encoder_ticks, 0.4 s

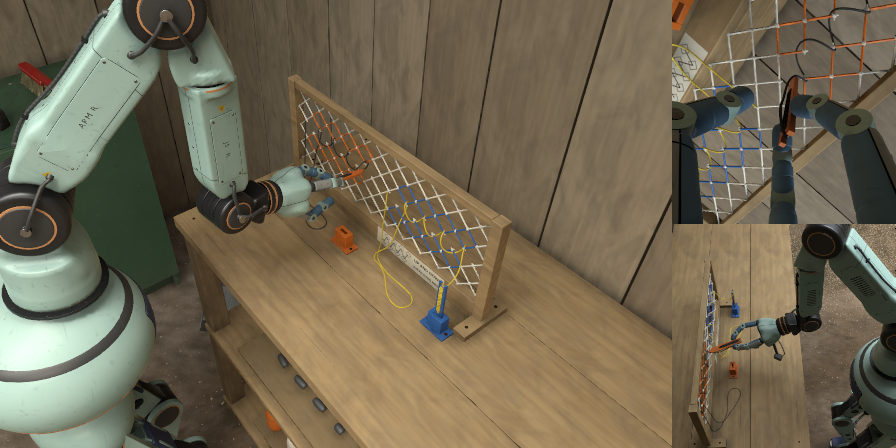R joints 22 32 145 -29 -72 -7, 482 -84 1002, 93 10 -34, 32 17 93, 30, tips 0 -35 147, 14 6 148, -16 7 149. Torso joints 308. Base. Camera -58 -832 1742, 44 59 -68, 80 -60 -1
2304,2407,3696,1717,1228,1971,30,0,-35,147,14,6,148,-16,7,149,308,0,0,2048

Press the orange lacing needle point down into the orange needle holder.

2209,2250,3623,1820,1718,1974,15,0,-36,147,7,5,145,-9,5,146,308,0,0,2048
